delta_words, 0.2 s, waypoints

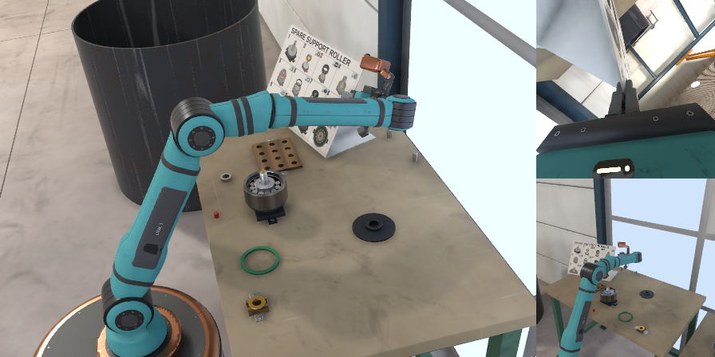R 149 886 1616, -55 15 82, -76 -50 -42, 3. Base. Camera 1063, -6 59 81, 100 10 0

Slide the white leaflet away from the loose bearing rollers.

R left 12 away 45 ccw 7 close 2 B500500500
